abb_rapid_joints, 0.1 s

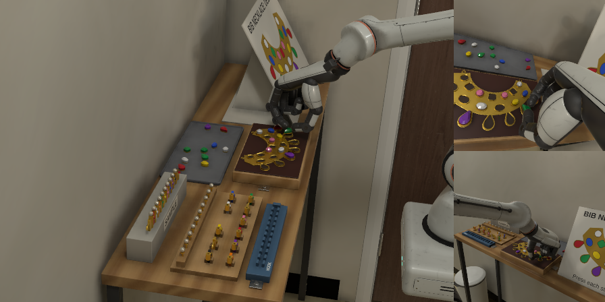R joints 16 -25 134 -5 38 -1, 482 -78 893, 7 15 -99, 91 -42 0, 0, tips 25 51 154, 26 80 157, 9 62 95, -14 59 84, -31 58 76. Torso joints 319. Base. Camera 338 1573 1685, 16 -87 -46, -98 -19 4
MoveAbsJ [16.4,-25.1,134.5,-5.1,37.9,-0.9], vmax, fine, tool0;
g_MoveTo 0.0;
Set_thumb [24.7,50.6,154.2];
Set_index [25.7,80.5,157.0];
Set_middle [9.4,62.4,94.9];
Set_ring [-13.9,59.2,84.5];
Set_little [-30.5,57.7,76.5];
Set_torso [318.7];
Set_base [0.0,0.0,0.0];

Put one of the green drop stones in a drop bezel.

MoveAbsJ [16.3,-24.9,134.4,-5.3,38.1,-0.8], vmax, fine, tool0;
Set_thumb [24.5,53.2,152.6];
Set_index [25.8,77.5,155.6];
Set_middle [9.4,62.4,95.9];
Set_ring [-13.9,59.3,85.5];
Set_little [-29.5,57.7,77.5];
Set_base [-0.1,0.0,0.0];
